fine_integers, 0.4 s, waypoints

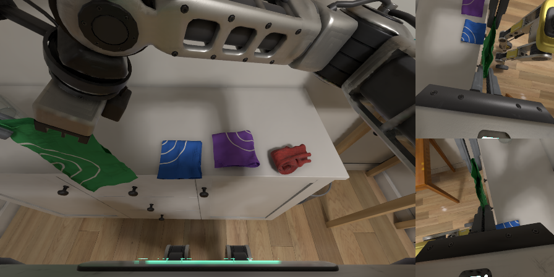R 282 201 1080, 7 62 -78, 100 -3 6, 3. L 281 314 1081, 5 -50 -86, -100 2 -7, 9. Base. Head 0 54. Camera 113 0 1285, 58 0 -81, 0 -100 0
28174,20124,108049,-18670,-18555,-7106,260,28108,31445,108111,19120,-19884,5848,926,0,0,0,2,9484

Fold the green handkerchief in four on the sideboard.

28169,20120,108056,-18670,-18551,-7104,300,28108,31443,108114,19122,-19886,5851,0,-2,1,0,8,9478
